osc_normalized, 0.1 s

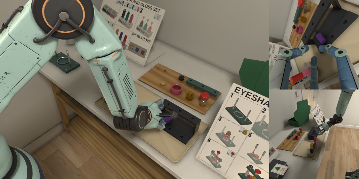R 504 -128 94, 72 23 -65, -65 -10 -75, 31, tips 0 -24 147, 21 12 147, -20 12 146. Base. Camera 50 -519 766, 48 55 -68, 76 -65 0

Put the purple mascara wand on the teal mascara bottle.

[0.001, -0.022, -0.033, -0.030, -0.010, -0.041, 0.56, 0.000, 0.000, 0.000, 0.000, 0.000, 0.000, 0.000, 0.000, 0.000, 0.000, 0.000, 0.000]
